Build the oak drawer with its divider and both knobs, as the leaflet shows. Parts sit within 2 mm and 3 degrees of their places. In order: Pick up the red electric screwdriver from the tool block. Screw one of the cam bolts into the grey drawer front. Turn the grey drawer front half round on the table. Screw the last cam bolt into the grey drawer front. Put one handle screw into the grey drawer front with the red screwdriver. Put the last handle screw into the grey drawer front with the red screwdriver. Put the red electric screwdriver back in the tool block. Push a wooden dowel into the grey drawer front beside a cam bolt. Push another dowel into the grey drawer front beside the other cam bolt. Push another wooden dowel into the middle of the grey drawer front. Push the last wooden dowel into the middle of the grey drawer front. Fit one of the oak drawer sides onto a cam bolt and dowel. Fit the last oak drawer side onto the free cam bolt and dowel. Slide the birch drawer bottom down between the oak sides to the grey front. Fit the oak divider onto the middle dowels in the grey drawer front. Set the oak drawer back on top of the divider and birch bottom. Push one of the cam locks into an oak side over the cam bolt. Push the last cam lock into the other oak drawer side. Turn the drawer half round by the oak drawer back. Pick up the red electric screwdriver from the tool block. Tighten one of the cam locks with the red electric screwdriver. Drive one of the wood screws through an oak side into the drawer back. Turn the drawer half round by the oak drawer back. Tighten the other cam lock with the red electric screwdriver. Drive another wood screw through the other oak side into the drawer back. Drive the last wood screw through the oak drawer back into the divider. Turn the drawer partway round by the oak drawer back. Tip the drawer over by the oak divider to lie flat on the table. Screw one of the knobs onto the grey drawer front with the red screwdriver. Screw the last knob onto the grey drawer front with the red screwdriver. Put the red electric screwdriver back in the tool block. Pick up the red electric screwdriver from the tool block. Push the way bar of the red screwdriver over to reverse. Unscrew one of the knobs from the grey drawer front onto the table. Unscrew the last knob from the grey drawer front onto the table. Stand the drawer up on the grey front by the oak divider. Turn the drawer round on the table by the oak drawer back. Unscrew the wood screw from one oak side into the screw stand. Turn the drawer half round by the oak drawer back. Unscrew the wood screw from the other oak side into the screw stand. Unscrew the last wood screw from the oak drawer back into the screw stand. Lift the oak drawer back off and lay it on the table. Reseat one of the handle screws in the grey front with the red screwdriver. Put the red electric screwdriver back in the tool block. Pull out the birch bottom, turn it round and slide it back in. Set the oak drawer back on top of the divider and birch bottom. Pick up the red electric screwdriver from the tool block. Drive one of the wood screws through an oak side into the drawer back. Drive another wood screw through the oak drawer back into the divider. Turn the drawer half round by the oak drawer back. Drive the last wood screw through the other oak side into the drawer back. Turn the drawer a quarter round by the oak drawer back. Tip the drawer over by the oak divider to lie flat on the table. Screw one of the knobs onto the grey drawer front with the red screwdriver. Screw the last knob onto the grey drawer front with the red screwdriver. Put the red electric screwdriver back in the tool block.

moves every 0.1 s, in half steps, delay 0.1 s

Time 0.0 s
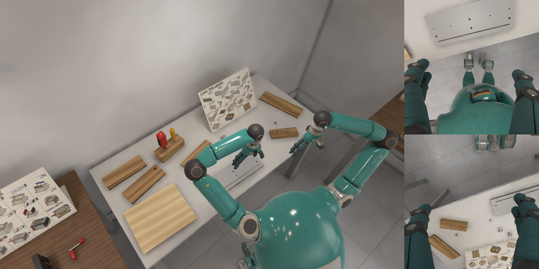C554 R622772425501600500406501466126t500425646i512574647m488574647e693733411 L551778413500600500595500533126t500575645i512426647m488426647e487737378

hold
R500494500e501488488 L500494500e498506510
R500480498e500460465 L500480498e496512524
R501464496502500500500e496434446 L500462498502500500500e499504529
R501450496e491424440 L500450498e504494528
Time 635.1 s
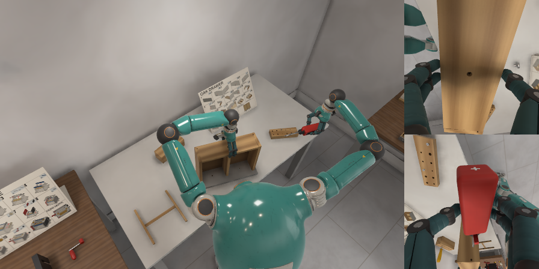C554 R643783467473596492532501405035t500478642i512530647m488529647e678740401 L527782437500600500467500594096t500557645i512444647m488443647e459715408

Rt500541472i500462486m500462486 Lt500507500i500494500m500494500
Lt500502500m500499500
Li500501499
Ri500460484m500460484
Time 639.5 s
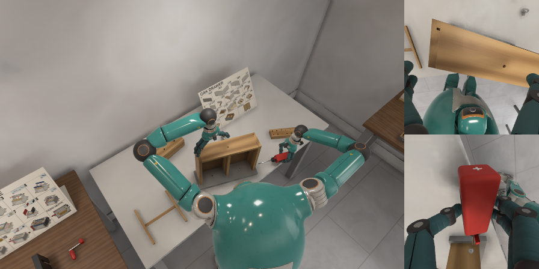C554 R615839457478597494532501405034t500479641i512531648m488531648e675757409 L507767429510599504586489549126t500592634i512409635m488409635e435722392

L485524494500530498500
R500498500 L491512496500516498500
hold
R500498500
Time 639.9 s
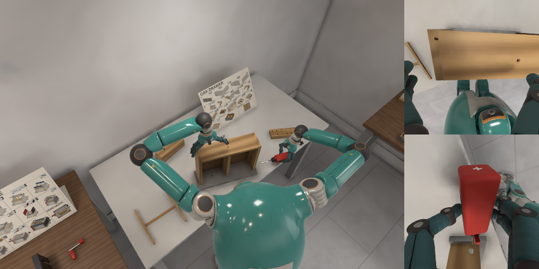C554 R615839457478597494532501405034t500479641i512531648m488531648e675757409 L503773428512599503596488526126t500592634i512409635m488409635e431726390

L500500500500500500500
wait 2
L502512500
L504526501
L504542501e501506504
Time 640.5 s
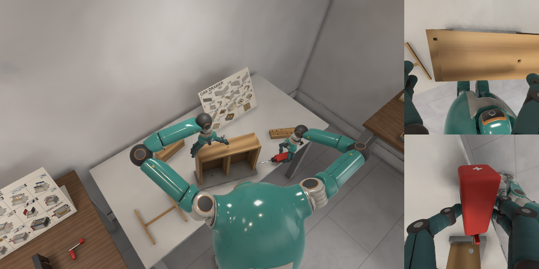C554 R616839457478597494532501405034t500479641i512531648m488531648e675757409 L504775428512599503596487526126t500592634i512409635m488409635e431727390

L506550499e501510506
L508542500
L510534502
L508524502502500500500
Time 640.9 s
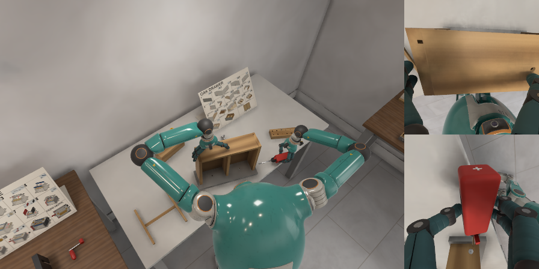C554 R616839457478597494532501405034t500479641i512531648m488531648e675757409 L505783428512599503596488526126t500592634i512409635m488409635e431729392

L502524499
L498522500t500498501
L500522500t500496503
Rt500538475i500459483m500459483 Lt500494504
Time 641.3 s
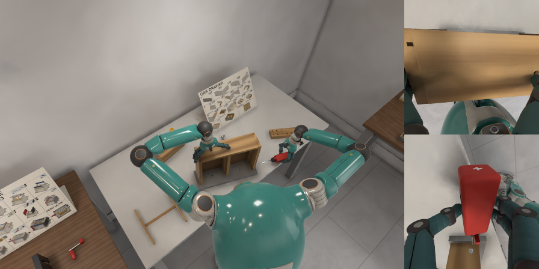C554 R615839457478597494532501405034t500479641i512531648m488531648e675757409 L506787428515599505595484526126t500597630i512409635m488409635e430731392

Lt500492506
Lt500491507
Lt500490508
R500498502 Lt500489508
R493496503 Lt500488508i500501501
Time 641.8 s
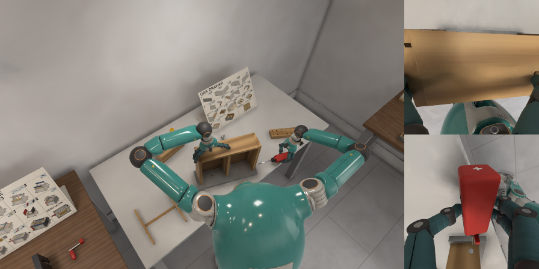C554 R615839457478597494532501405034t500479641i512531648m488531648e675757409 L506787428516599506595483526126t500597631i512408635m488409635e430731391

R485494505 Lt500488508
R480492506 Lt500487508m500501501
R481494504 Lt500486509i500503502
R489496502
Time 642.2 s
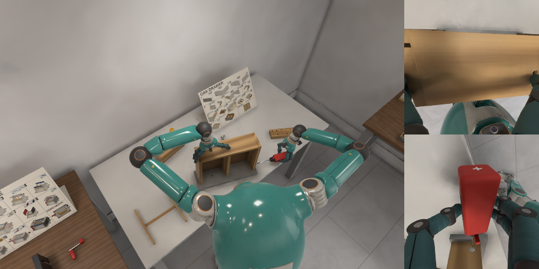C554 R613838458478597494532501405034t500479641i512531648m488531648e674758411 L506787428517598506595482526126t500596632i512407635m488408635e430731391

Lt500485510
Lt500484510m500503502
Li500504502
Lt500484510
Lt500483510
R499498504 Li500503502
Lt500482510m500504502
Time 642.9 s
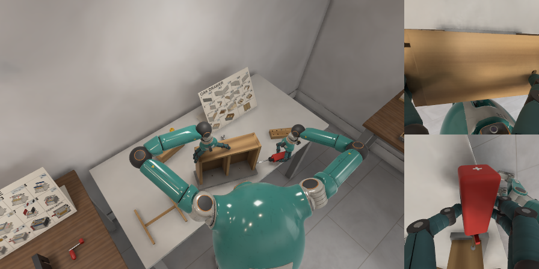C554 R611838458478597494532501405034t500479641i512531648m488531648e674758411 L506787428517598506595482526126t500595633i512409635m488408635e430731391

Li500503503m500504503
Lt500481511i500504503
hold
R501500502 Lt500480511
Li500505503m500505503
R500500500 Lt500479511
R499500498 Li500505503
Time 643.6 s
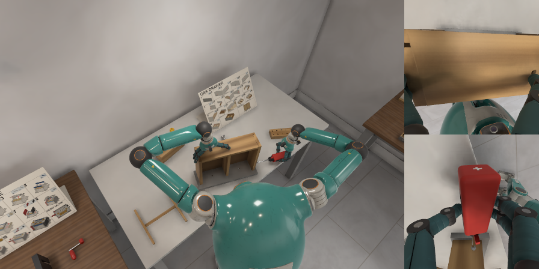C554 R611838458478597494532501405034t500479641i512531648m488531648e673758412 L506787428517598506595482526126t500594633i512408635m488408635e430731391

Lm500505503
Lt500478512
Li500505504
Lt500477512m500505503
Li500506504
R500500502 Lt500477512
R498500501 Lt500476512i500507504m500505503
R496500499 Li500507504
R494500499 Lm500505503
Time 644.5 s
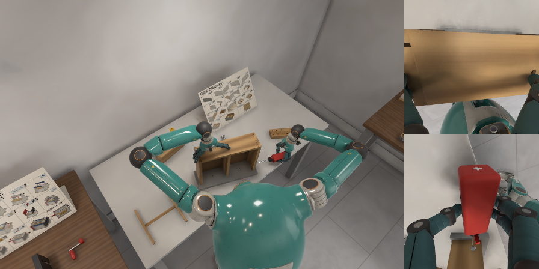C554 R611838458478597494532501405034t500479641i512531648m488531648e673758412 L506786428517598506595482526126t500594633i512408635m488409635e430731391

R494502501 Lt500475513
R496502501
R496500501 Lm500505503
R496500499 Lt500475512
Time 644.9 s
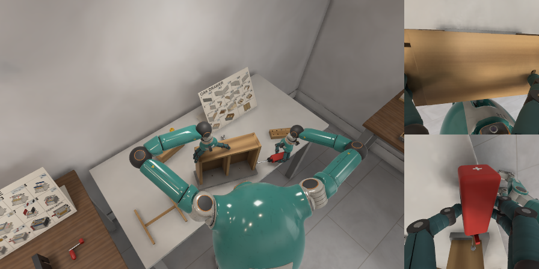C554 R610839457478597494532501405034t500479641i512531648m488531648e673759412 L506786428517598506595482526126t500593633i512409635m488409635e430731391

R496500499 Lt500475512i500507504
R496500499 Lt500474512
R496502501
R496502501
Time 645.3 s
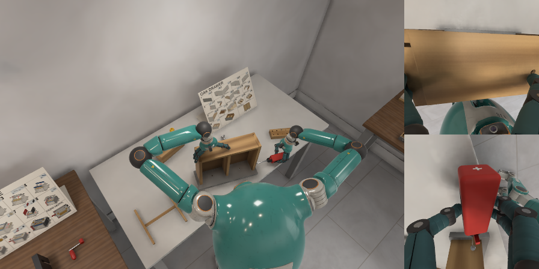C554 R609839457478597494532501405034t500479641i512531648m488531648e673759412 L506786428517598506595482526126t500593634i512409635m488409635e429731391

R496502501
R494500499
R500498502 L500500502500500500500
hold
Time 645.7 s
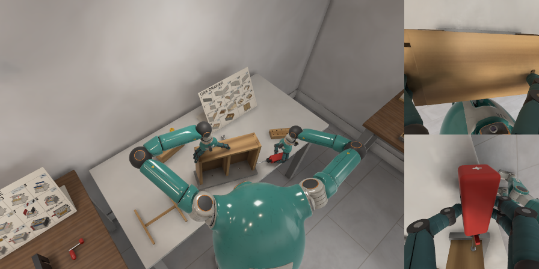C554 R608840457479597494532501405034t500479641i512531648m488531648e672759413 L506786429517598506595482526126t500592634i512409635m488409635e429731390

Rt500538476
L502510500t500487505i500505503
Lt500490505
R500500500 Lt500492504
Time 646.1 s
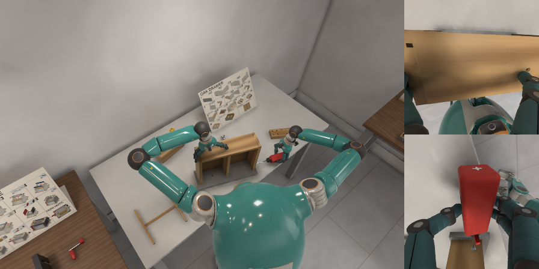C554 R608839457478597494532501405034t500479641i512531648m488531648e672759413 L506785429521597508594478526126t500581640i512410636m488410636e428732389

Lt500494503i500504503m500503502
R496500499 Lt500496502i500504502
R494500499 Lt500497501
R492498498 Lt500499501i500503502
Lt500501500m500502501
R490498498 Lt500502499
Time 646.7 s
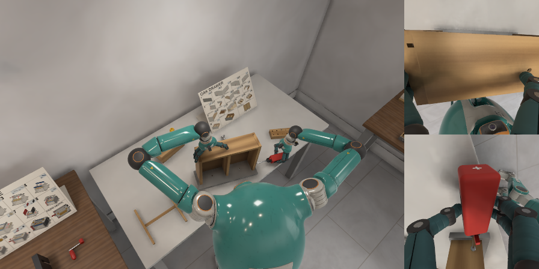C554 R608839457479598494532501405034t500479641i512531648m488531648e672759413 L506785429520598507594479526126t500585639i512411636m488410636e428732389

Lt500502499i500502501m500501501
R492500498 Lt500502499
hold
R490500498 Lt500501499
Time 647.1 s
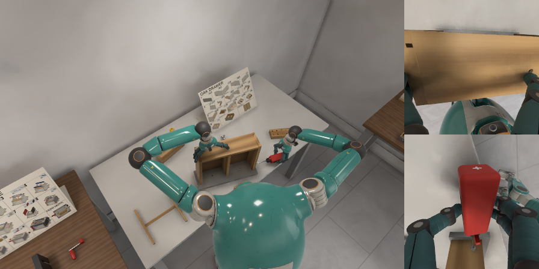C554 R608840457479598494532501405034t500479641i512531648m488531648e672759413 L506786429519598507595480526126t500589636i512410636m488409636e429732390

Li500502502
R490498498 Lt500501500
Li500502502
hold
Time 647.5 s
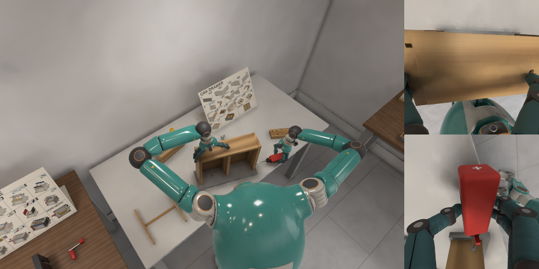C554 R608840457479598494532501405034t500479641i512531648m488531648e672759413 L506786429518598507595481526126t500592635i512408635m488409635e429731390

Lt500499500
Li500504502
hold
R488500497
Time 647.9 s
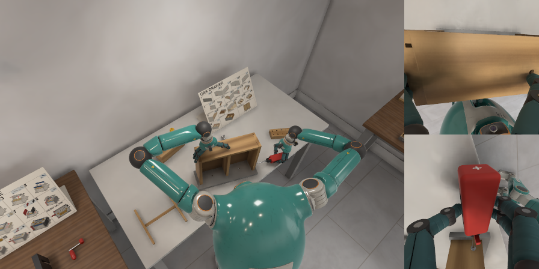C554 R608839457479598494532501405034t500479641i512531648m488531648e672759413 L506786429517598507595481526126t500592634i512409635m488409635e429731390

hold
R486498497
R486498497 Lt500499501
R484498496 Lm500504502
Li500504503
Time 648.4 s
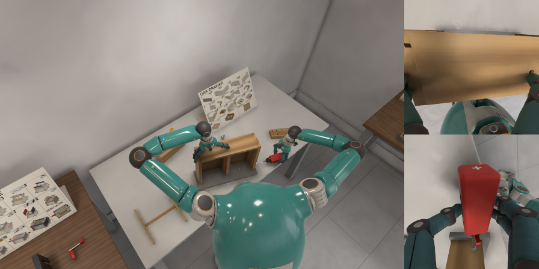C554 R607840457479598494532502405034t500479641i512531648m488531648e672759413 L506786429517598506595481526126t500592634i512408635m488408635e429731390

hold
Lt500498502m500505503
Li500506504
R488500497
Rt500537477m500459482 Li500507505m500505504
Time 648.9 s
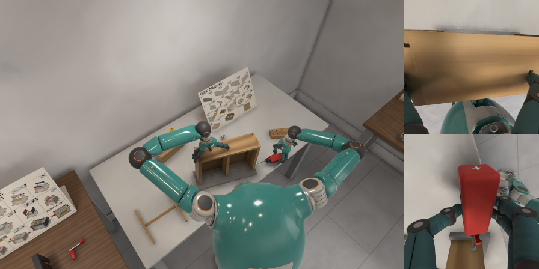C554 R607839457479598495532502405034t500479641i512531648m488531648e672759413 L506786429518598507595481526126t500592634i512407634m488408634e429731390

Lm500506504
R488498497 Li500508505
R486498497 Li500509505
Lt500498501m500507505
R484498496
Li500509506m500508505
Lt500498501
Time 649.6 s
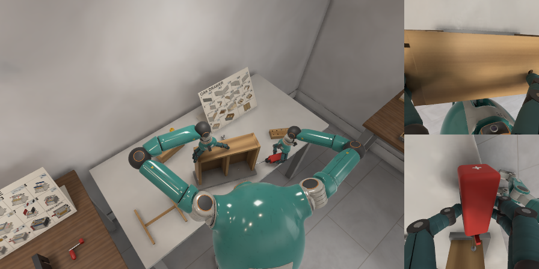C554 R606840457479598495532502405034t500479641i512531648m488531648e672760413 L505786429518598507595481526126t500592635i512408635m488407634e429731390

hold
Lt500498501i500510506m500509505
hold
Lm500509505
Li500510506
R492500498 Lm500508505
R500500500 Li500511506
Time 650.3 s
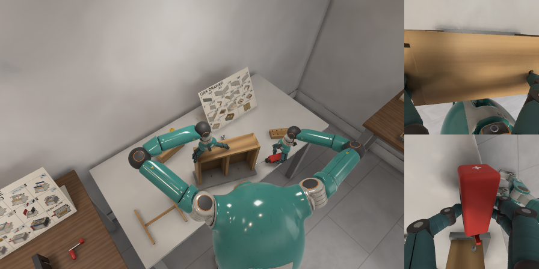C554 R606840457479598495532502405034t500479641i512531648m488531648e672760413 L505786429517598506595482526126t500592634i512408635m488409635e429731390

R516498504
R533498510 Lm500508506
R537500511 Lm500507505
R527500508 Li500505504
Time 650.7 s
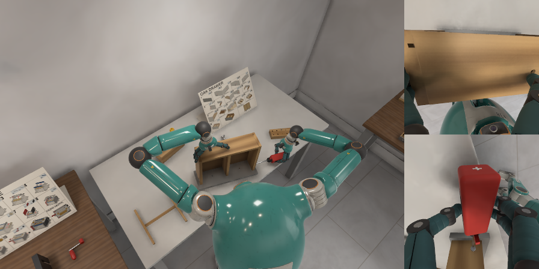C554 R610840458478597494532501405034t500479641i512531648m488531648e673759412 L506786429517598507595482526126t500592634i512413638m488412638e429731390

R513498505 Lt500497502i500504503m500504502
Li500503502
R502498500 Li500502501m500502501
Li500501501m500501500
Li500500501m500499500
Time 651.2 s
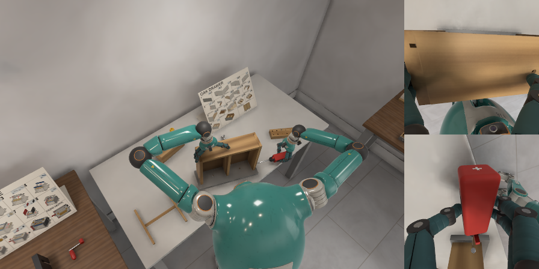C554 R613840458478597494532501405034t500479641i512531648m488531648e674759411 L506786429517598506595482526126t500592634i512414638m488413638e429731390

Li500499500m500499499
Lm500499499
R499500498 Li500501500m500499499
hold
Li500500499m500498499
Lt500497502
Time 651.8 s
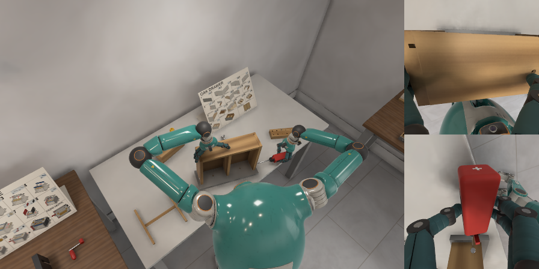C554 R613840458478597494532501405034t500479641i512531648m488531648e674759411 L506786429518598507595481526126t500592634i512411637m488410636e429731390

Li500499499
R498496500 Li500499499
R488492497 Li500499499
R484492496
R488494497 Li500499500
Lt500498502
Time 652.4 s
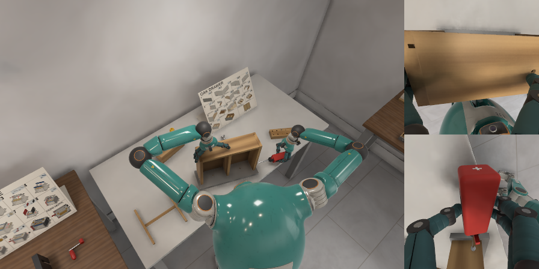C554 R611839458478597494532501405034t500479641i512531648m488531648e673759411 L506786429518598507595481526126t500592634i512410635m488410636e429732390

hold
hold
R500500498
R500502498
hold
